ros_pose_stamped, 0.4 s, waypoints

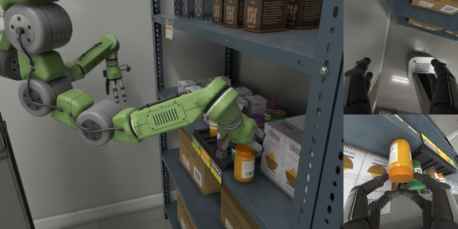R 526 -457 101, 64 26 -73, -37 93 0, 51, tips 18 -32 146, 18 35 147, -18 8 140, -18 -7 140. L 415 346 38, 0 0 -100, 0 -100 0, 126, tips 18 74 147, 18 -74 147, -18 -74 147, -18 74 147. Base. Camera 8 -985 496, 44 81 -39, 87 -49 -4
right_pose: {position: {x: 0.5264, y: -0.4567, z: 0.1014}, orientation: {x: -0.174, y: 0.912, z: 0.071, w: 0.363}}
right_gripper: {position: 0.0507}
right_thumb: {thumb_x: 0.0181, thumb_y: -0.0321, thumb_z: 0.1460}
right_index: {index_x: 0.0184, index_y: 0.0346, index_z: 0.1468}
right_middle: {middle_x: -0.0184, middle_y: 0.0081, middle_z: 0.1400}
right_ring: {ring_x: -0.0184, ring_y: -0.0072, ring_z: 0.1401}
left_pose: {position: {x: 0.4145, y: 0.3463, z: 0.0376}, orientation: {x: -1.000, y: 0.000, z: 0.001, w: 0.000}}
left_gripper: {position: 0.1261}
left_thumb: {thumb_x: 0.0184, thumb_y: 0.0740, thumb_z: 0.1466}
left_index: {index_x: 0.0184, index_y: -0.0741, index_z: 0.1465}
left_middle: {middle_x: -0.0184, middle_y: -0.0741, middle_z: 0.1465}
left_ring: {ring_x: -0.0184, ring_y: 0.0741, ring_z: 0.1465}
base: {forward: 0.0000, left: 0.0000, turn_left: 0.000}

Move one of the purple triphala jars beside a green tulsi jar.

right_pose: {position: {x: 0.5284, y: -0.4330, z: 0.1275}, orientation: {x: -0.170, y: 0.912, z: 0.070, w: 0.368}}
right_gripper: {position: 0.0668}
right_thumb: {thumb_x: 0.0181, thumb_y: -0.0401, thumb_z: 0.1470}
right_index: {index_x: 0.0184, index_y: 0.0412, index_z: 0.1468}
right_middle: {middle_x: -0.0184, middle_y: 0.0375, middle_z: 0.1462}
right_ring: {ring_x: -0.0184, ring_y: -0.0377, ring_z: 0.1462}
left_pose: {position: {x: 0.4143, y: 0.3468, z: 0.0376}, orientation: {x: -1.000, y: 0.000, z: 0.000, w: 0.000}}
base: {forward: -0.0006, left: 0.0001, turn_left: 0.000}
